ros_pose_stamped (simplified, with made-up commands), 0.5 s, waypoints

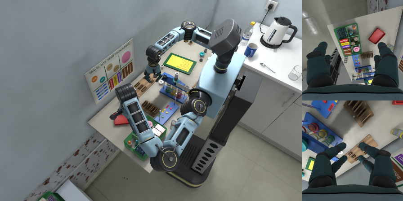R 418 18 196, 1 -1 -100, 77 64 0, 28, tips 19 -22 131, 19 22 131, -19 22 131, -19 -22 131. L 323 400 319, 0 -1 -100, 94 -34 0, 112, tips 19 66 131, 19 -66 131, -19 -66 131, -19 66 131. Base. Camera -9 772 1190, 29 -49 -82, -85 -52 1
right_pose: {position: {x: 0.4177, y: 0.0183, z: 0.1962}, orientation: {x: 0.426, y: 0.904, z: -0.005, w: 0.006}}
right_gripper: {position: 0.0276}
right_thumb: {thumb_x: 0.0188, thumb_y: -0.0218, thumb_z: 0.1310}
right_index: {index_x: 0.0186, index_y: 0.0219, index_z: 0.1307}
right_middle: {middle_x: -0.0186, middle_y: 0.0216, middle_z: 0.1311}
right_ring: {ring_x: -0.0186, ring_y: -0.0218, ring_z: 0.1313}
left_pose: {position: {x: 0.3227, y: 0.3996, z: 0.3189}, orientation: {x: 0.820, y: 0.573, z: -0.005, w: 0.003}}
left_gripper: {position: 0.1117}
left_thumb: {thumb_x: 0.0186, thumb_y: 0.0661, thumb_z: 0.1310}
left_index: {index_x: 0.0186, index_y: -0.0661, index_z: 0.1310}
left_middle: {middle_x: -0.0186, middle_y: -0.0661, middle_z: 0.1310}
left_ring: {ring_x: -0.0186, ring_y: 0.0661, ring_z: 0.1310}
base: {forward: 0.0000, left: 0.0000, turn_left: 0.000}

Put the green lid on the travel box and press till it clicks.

right_pose: {position: {x: 0.4174, y: 0.0187, z: 0.1963}, orientation: {x: 0.426, y: 0.904, z: -0.005, w: 0.007}}
right_index: {index_x: 0.0186, index_y: 0.0223, index_z: 0.1307}
right_middle: {middle_x: -0.0186, middle_y: 0.0217, middle_z: 0.1311}
right_ring: {ring_x: -0.0186, ring_y: -0.0213, ring_z: 0.1312}
left_pose: {position: {x: 0.3224, y: 0.4000, z: 0.3188}, orientation: {x: 0.820, y: 0.572, z: -0.003, w: 0.000}}
base: {forward: 0.0051, left: -0.0112, turn_left: -0.208}
